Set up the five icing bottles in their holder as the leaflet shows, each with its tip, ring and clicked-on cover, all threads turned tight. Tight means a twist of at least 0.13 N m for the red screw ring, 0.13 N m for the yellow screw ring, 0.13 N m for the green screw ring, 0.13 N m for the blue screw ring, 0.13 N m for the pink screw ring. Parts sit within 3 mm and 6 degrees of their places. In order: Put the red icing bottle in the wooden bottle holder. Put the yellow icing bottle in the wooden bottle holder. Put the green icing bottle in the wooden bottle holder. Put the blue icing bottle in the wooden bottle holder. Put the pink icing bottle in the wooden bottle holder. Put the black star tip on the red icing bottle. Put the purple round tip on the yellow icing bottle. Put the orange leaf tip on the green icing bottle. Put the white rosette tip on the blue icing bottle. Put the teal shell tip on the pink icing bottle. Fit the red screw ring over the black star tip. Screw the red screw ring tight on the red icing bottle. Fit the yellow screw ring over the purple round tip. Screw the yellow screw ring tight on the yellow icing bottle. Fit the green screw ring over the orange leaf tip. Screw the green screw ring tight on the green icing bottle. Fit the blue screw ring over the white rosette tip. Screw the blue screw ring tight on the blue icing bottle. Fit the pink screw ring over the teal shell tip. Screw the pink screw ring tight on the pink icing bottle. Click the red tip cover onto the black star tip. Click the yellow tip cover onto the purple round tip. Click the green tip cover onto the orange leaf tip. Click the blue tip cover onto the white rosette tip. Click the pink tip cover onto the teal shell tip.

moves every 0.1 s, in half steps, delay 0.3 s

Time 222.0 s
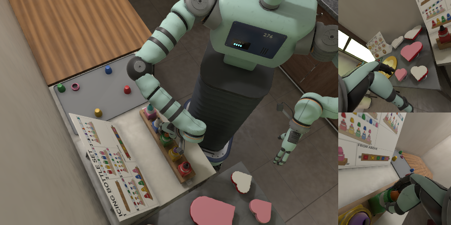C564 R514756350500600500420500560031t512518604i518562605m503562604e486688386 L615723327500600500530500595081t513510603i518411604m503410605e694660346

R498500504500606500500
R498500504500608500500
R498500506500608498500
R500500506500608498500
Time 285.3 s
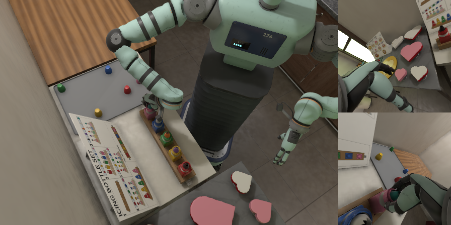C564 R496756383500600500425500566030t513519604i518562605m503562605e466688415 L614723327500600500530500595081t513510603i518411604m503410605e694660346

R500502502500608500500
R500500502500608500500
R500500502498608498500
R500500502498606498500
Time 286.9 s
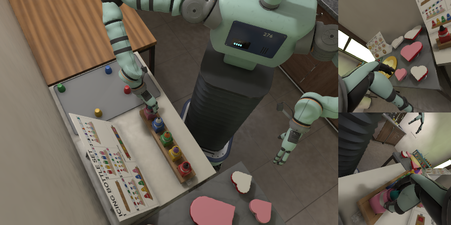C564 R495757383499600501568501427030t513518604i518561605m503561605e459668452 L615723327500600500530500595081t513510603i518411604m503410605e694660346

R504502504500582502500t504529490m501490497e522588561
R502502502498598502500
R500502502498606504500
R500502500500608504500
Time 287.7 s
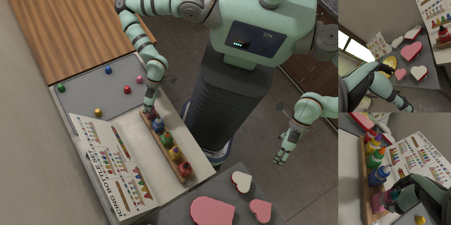C564 R496757383501600501454501411030t512518604i518560605m504561605e469700467 L614723327500600500530500595081t513510603i518411604m503410605e694660346

R502500502502548504500
hold
R500500504500502502500t505529490
hold
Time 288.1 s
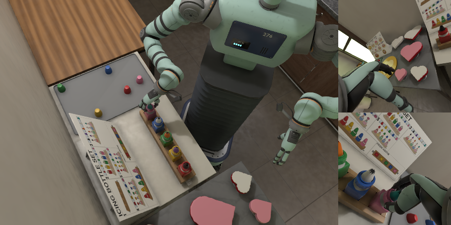C564 R496757383501600499405501469030t512518604i518560605m504561605e497733459 L614723327500600500530500595081t513510603i518411604m503410605e694660346

Rt503518495i499489497m500494498
Rt500503500i500498500m500499500
Rt499499500i500501500m500501500
Rt499498500i500501500m500501500
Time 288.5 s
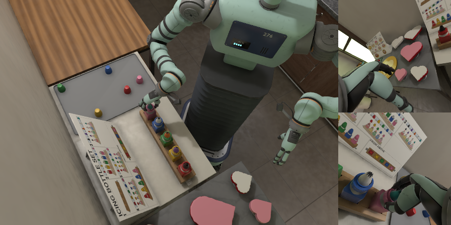C564 R496757383500600499403500475030t513518604i518560605m504561605e500735458 L614723327500600500530500595081t513510603i518411604m503410605e694660346

Rt500498500i500501500m500502500
Rt500498500i500502500m500502500
Rt500493500i500506500m500507500
Rt500494500i500507500m500505500
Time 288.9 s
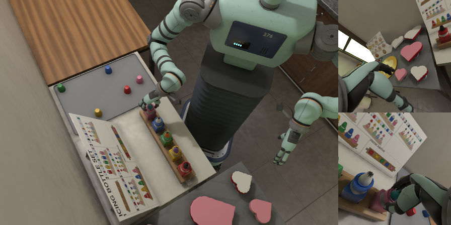C564 R496757383500600500403500475034t512516604i518563606m503563605e501735458 L614723327500600500530500595081t513510603i518411604m503410605e694660346

Rt501496500i500503500m500502500
Rt501499500
R500498500500484500500
R500496500500444500500
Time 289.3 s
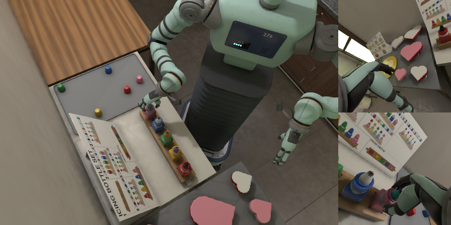C564 R496757383500600500403500475044t512511605i518568606m503569605e501735458 L614723327500600500530500595081t513510603i518411604m503410605e694660346

R500494502500412500500
R498496504500400498500
R500496506500396498500
R502494504500394498500
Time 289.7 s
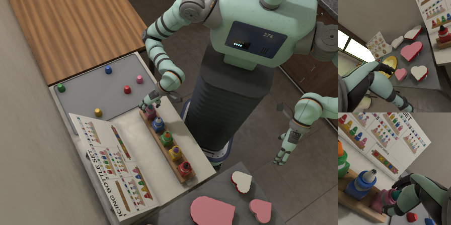C564 R496757382499600500410499457045t513510604i518569606m503568605e490728461 L615723327500600500530500595081t513510603i518411604m503410605e694660346

R502494502500396498500
R504496504500396496500
R502496504500404496500
R498494502500424498500
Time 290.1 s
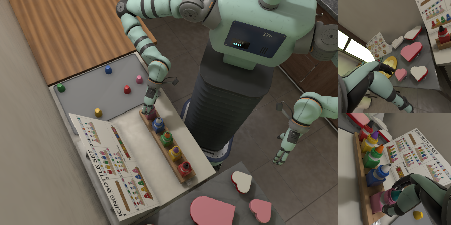C564 R496757383499600501466500406045t513510604i518569606m503568605e467696467 L614723327500600500530500595081t513510603i518411604m503410605e694660346

R496494500500438498500
R496494502500444498500
R496496502498444500500
R500496500500442500500
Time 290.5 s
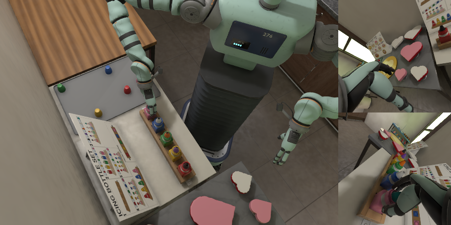C564 R496757383499600501534501406045t513510604i518569606m503568605e460673459 L614723327500600500530500595081t513510603i518411604m503410605e694660346

R502496500500438498500
R502496500500430498500
R502496502500416498500
R500496500500404500500
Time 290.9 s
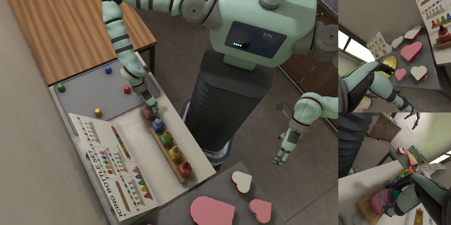C564 R495757383499600501571501429045t513510604i518569606m503568605e458668451 L614723327500600500530500595081t513510603i518411604m503410605e694660346

R500496500500398500500
R500496500502398502500
R502498500502398502500
R500498500500398502500
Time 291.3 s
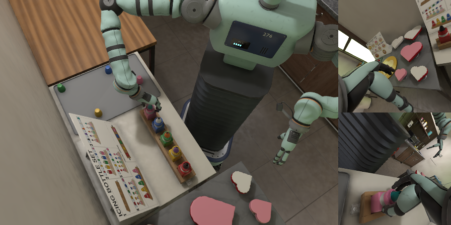C564 R495757383500600499599500485045t513510604i518569606m503568605e458676445 L614723327500600500530500595081t513510603i518411604m503410605e694660346

R500496500500398504500
R500498500500396504500
R500498500500396504500e518502435
R500498500500398504500
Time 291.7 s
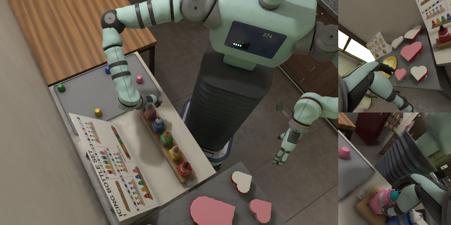C564 R495757383501600499581499559045t513510604i518569606m503568605e460683430 L614723327500600500530500595081t513510603i518411604m503410605e694660346

R500496500500398502500
R500498500500398502500
R502498500500398504500
R502498500498398504500
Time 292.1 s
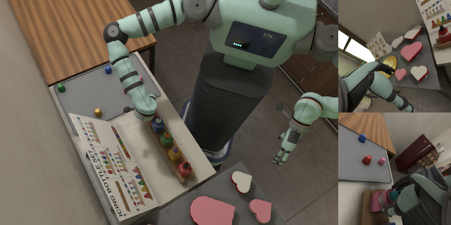C564 R495757383501600500515500599045t513510604i518569606m503568605e464684418 L614723327500600500530500595081t513510603i518411604m503410605e694660346

R502498500498398502500
R500496502498414502500
R500496502498456500500
R500498502500490500500
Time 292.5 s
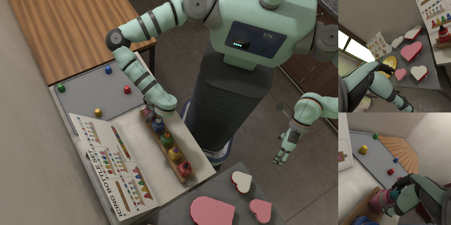C564 R495757383500600500441500580045t513510604i518569606m503568605e466686413 L614723327500600500530500595081t513510603i518411604m503410605e694660346

hold
hold
hold
hold
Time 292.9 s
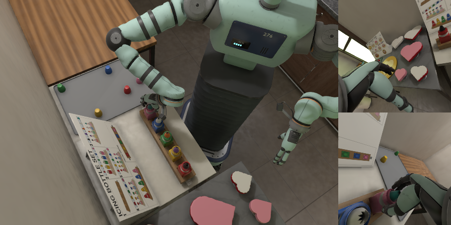C564 R495757383500600500414500551045t513510604i518569606m503568605e465688416 L614723327500600500530500595081t513510603i518411604m503410605e694660346

hold
Rt500506500i499494500m500494500
Rt500512500i499489500m500488500
Rt500512500i500488500
Rt500507499i500496499m500498499
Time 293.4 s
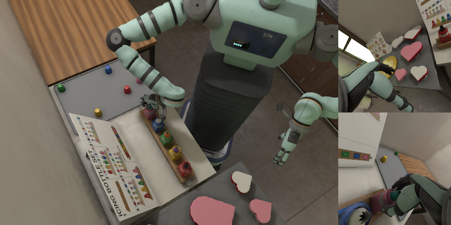C564 R495757383500600500414500552045t513510604i518569606m503568605e465688416 L614723327500600500530500595081t513510603i518411604m503410605e694660346

Rt501517496i500490497m500497498
Rt503527491i499484495m500493497
R502498502500524500500t503528491i499482495m500491497
R500500502500566500500t503529490i499479494m501488496e503492484
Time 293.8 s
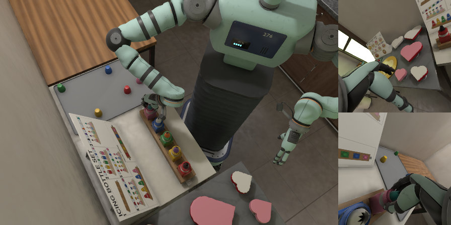C564 R495757383500600500414500552032t513517605i518562606m503561606e465688416 L614723327500600500530500595081t513510603i518411604m503410605e694660346

R500500502500594500500
R500500502500604500500
R500502502500606500500
R500502504500606500500
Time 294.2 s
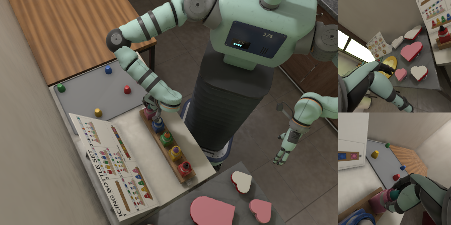C564 R495757383500600500436500577029t512519604i518561605m503561605e466687414 L614723327500600500530500595081t513510603i518411604m503410605e694660346

R500502504500606500500
R500502504500604500500
R500502504498604498500
R500502504498606498500
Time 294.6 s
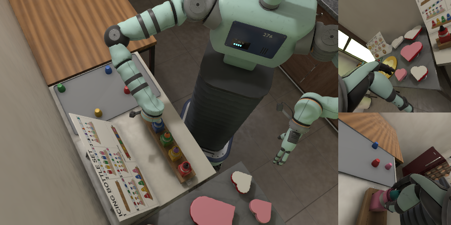C564 R495757383499600500511500599029t512519605i518561605m504560605e464684415 L614723327500600500530500595081t513510603i518411604m503410605e694660346

R500502504500606500500
R502502504500604500500
R502502502498604500500
R502502502498606498500t504530489m500490497
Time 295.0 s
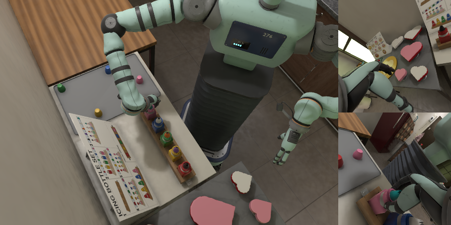C564 R495757383500600500580500560029t512518605i518561605m504560605e461682426 L614723327500600500530500595081t513510603i518411604m503410605e694660346

R502502504498606498500
R500502502498604500500
R500502502498592500500
R502502504498574500500
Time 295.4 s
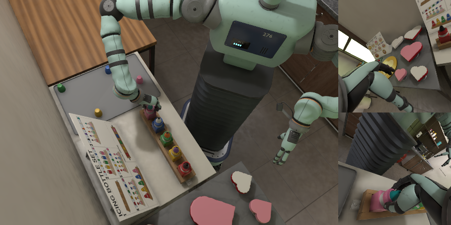C564 R495757383500600501599500484029t512518605i518560605m504560605e458677442 L614723327500600500530500595081t513510603i518411604m503410605e694660346

R502502502500560500500
R502502502500554500500
R504502504500554500500e504514530
R504502504498558500500e509546552
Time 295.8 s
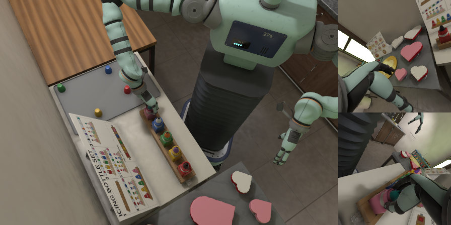C564 R495757383500600501569501427029t513518604i518560605m503560605e458669451 L615723327500600500530500595081t513510603i518411604m503410605e694660346

R502502502498562500500
R502502502498570502500e521582557
R502502500500588502500
R500502500498602502500t506530489i499481494
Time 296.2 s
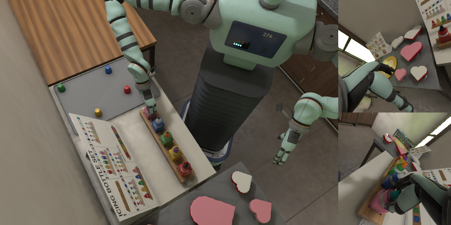C564 R496758383501600501532501405029t512518604i518560605m503560605e459671457 L614723327500600500530500595081t513510603i518411604m503410605e694660346

R500502502498606504500
R500502500500600502500e570642494
R502500500500584502500
R502500500500566504500
